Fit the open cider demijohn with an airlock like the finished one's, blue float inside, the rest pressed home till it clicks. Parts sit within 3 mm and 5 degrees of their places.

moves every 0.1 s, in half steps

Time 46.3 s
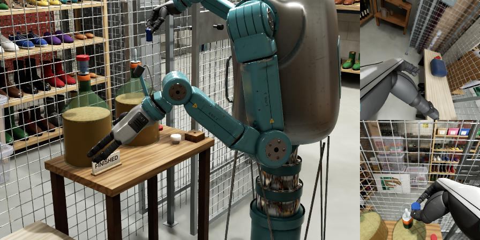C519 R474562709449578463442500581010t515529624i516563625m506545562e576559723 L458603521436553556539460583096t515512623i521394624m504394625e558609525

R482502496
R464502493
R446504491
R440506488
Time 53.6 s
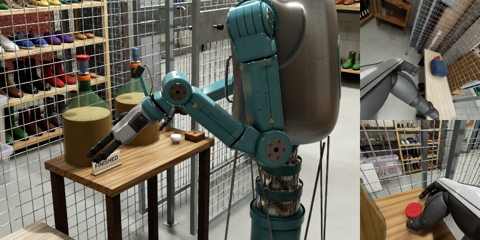C519 R480670742433573486479500598041t515508624i515585625m506543574e570597692 L458603521436553556539460583096t515512623i521394624m504394625e558609525

R488516498
R496506498
hold
hold
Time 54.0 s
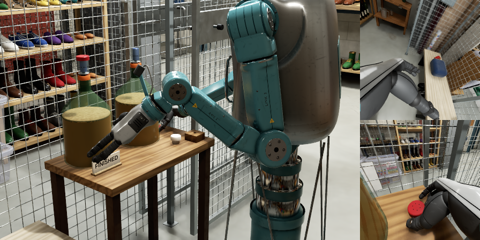C519 R479672742433573486479500598041t515508624i515585625m506543574e566598691 L458603521436553556539460583096t515512623i521394624m504394625e558609525

Rt501504500i500497500
Rt501510500i500491500
Rt500513500i500488500
Rt500511500i500488500
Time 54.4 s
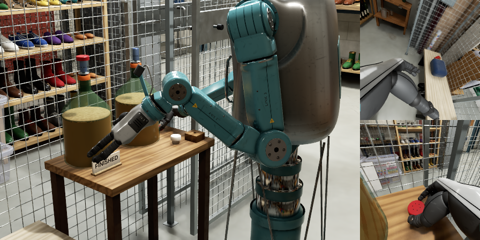C519 R479672741433573486479500598027t515518625i515576625m506543574e566598691 L458603521436553556539460583096t515512623i521394624m504394625e558609525

Rt500509500i500489500
Rt500499500i500498500
Rt501505499i501494499m500500498
Rt501510497i502489497m500500497
R500498500t500513497m500500497
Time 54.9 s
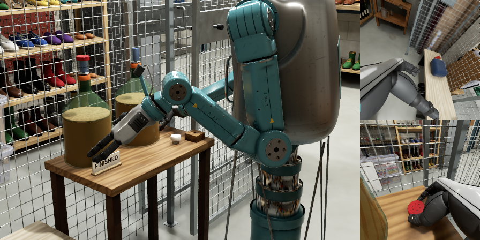C519 R479672742433573486479500598025t516518624i516573625m507544573e566598691 L458603521436553556539460583096t515512623i521394624m504394625e558609525

R500482500t500515497i501486497m500500497
R500462502m500500497
R502434498502498500500t501514498m500500497
R504414490500494500500m500500497
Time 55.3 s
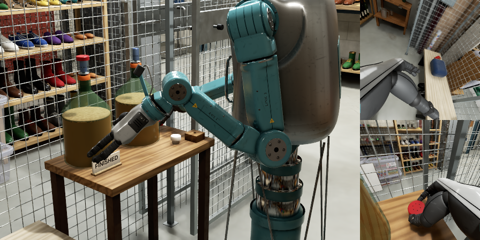C519 R479664742433573486479499598025t515519624i515573625m507544569e573597694 L458603521436553556539460583096t515512623i521394624m504394625e558609525

R504402482500490500500e571464554
R505398478500488500500m500500497
R507396476500486500500
R507392476498486502500m500500497
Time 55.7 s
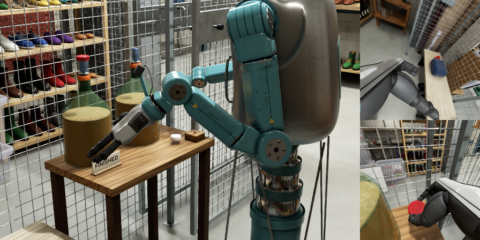C519 R481642737435574481472499596025t515519624i515573625m507544566e587589705 L458603521436553556539459583096t515512623i521394624m504394625e558609525

R507392476498486502500
R507394478500486500500e531428551
R507394478500486500500m500501499
R507394478498486500500
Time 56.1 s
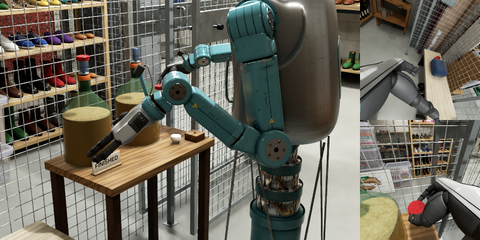C519 R482620732437573475463499593025t515519624i515573625m507544564e594574715 L458603521436553556539460583096t515512623i521394624m504394625e558609525

R507394476498486500500
R503394474500486500500
R497398470500486500500
R491398466500488502500
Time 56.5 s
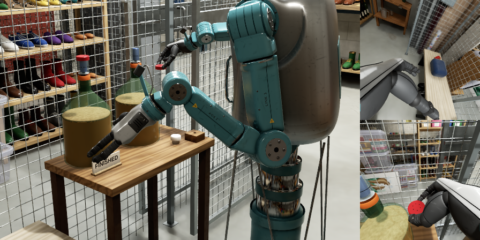C519 R483597726440574469454500589025t515519624i515573625m507545563e597559722 L458603521436553556539460583096t515512623i521394624m504394625e558609525

R485402460500486502500
R479406455500486500500
R475414453500488500500
R471424453498488500500
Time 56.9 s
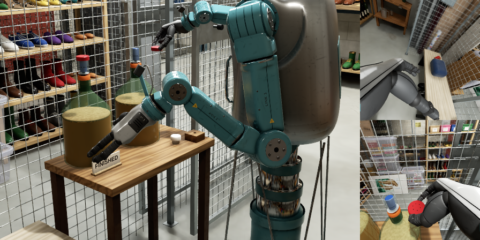C519 R479577717443573464446499584025t515519624i515573625m507545563e592555724 L458603521436553556539460583096t515512623i521394624m504394625e558609525

R475442463500490500500
R483462474500494500500
R490482486
hold
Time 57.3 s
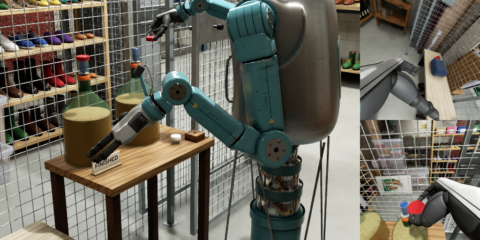C519 R475568710445573461442500581025t515519624i515573625m507545563e585558723 L458603521436553556539460583096t515512623i521394624m504394625e558609525

hold
hold
hold
R488502498
R474502495
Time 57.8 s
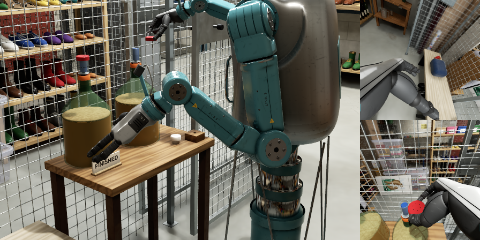C519 R475569710445573461442500581025t515519624i515573625m507545563e584559723 L458603521436553556539460583096t515512623i521394624m504394625e558609525

R456504491500500502500
R444506487
R444506487
R454508489500500502500
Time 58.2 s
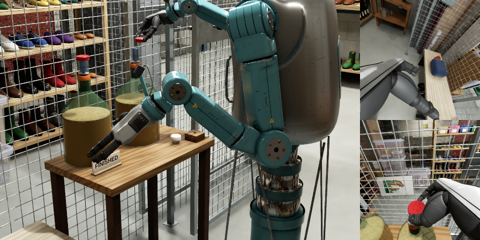C519 R464570708444573460442500581025t515519624i515573625m507545563e572565720 L458603521436553556539460583096t515512623i521394624m504394625e558609525

R472516493
R486520498
R496520500
R500518500
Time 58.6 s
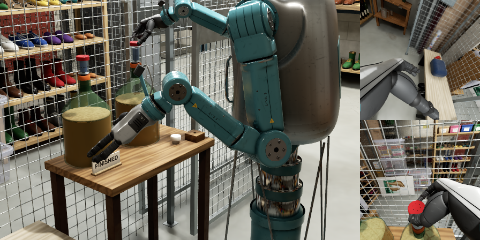C519 R460573707444572460442499581025t515519624i515573625m507545563e569567718 L458603521436553556539460583096t515512623i521394624m504394625e558609525

R500518500
R500516500e506500502
R500510500
hold
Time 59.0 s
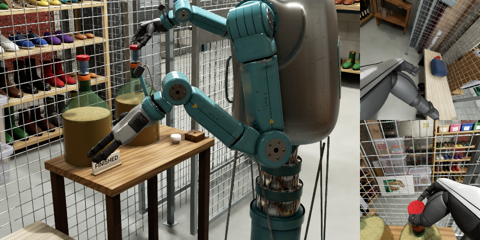C519 R460576707444572460442499581025t515519624i515573625m507545563e570568718 L458603521436553556539459583096t515512623i521394624m504394625e558609525

hold
R500502500t501519496i502482496
R500506500t503533490i505468489m500500501
R500510500t505547480i507456479
R500516500i506455478
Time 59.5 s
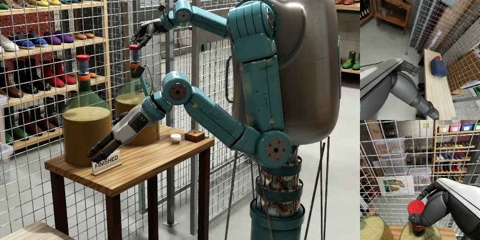C519 R460577707443572460442499581023t516520624i519572625m507545564e570568718 L458602521436553556539460583096t515512623i521394624m504394625e558609525

R500522500m500500499
R500528500
R500532500
R500538500
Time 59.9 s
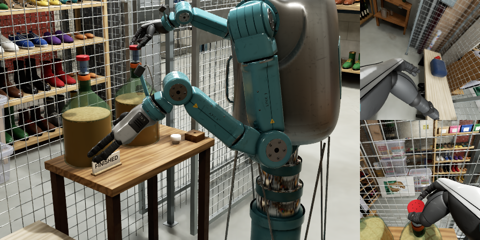C519 R460577707442571460442498581023t519521624i517573625m507545563e571569718 L458602521436553556539460583096t515512623i521394624m504394625e558609525

hold
hold
hold
R496520498t500540485i505459483
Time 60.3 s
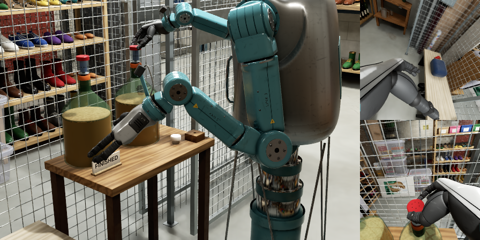C519 R460578707442571460442497581023t520521624i517573625m507545563e571569718 L458603521436553556539459583096t515512623i521394624m504394625e558609525

R496510498t498533489i503466488m500501499
R498500498t498529491i503470490
R498492498t499526493i504473492
R500494498t500524494i503475493
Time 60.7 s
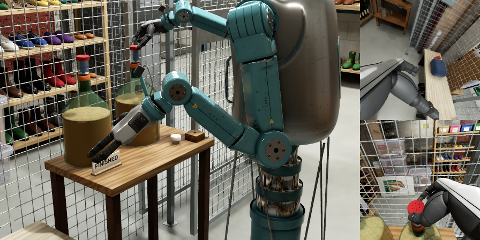C519 R460577707443572461442499581024t517520624i516572625m507545562e570568718 L458603521436553556539459583096t515512623i521394624m504394625e558609525

Rt501523494i502477494
Rt502522495i502478495
R500496500t503521495i503479495m500500501
Rt502515497i502484497
R500498500t501505499i501495499m500499500
R500500500t500499500i500501500m500500499
Ri500501500
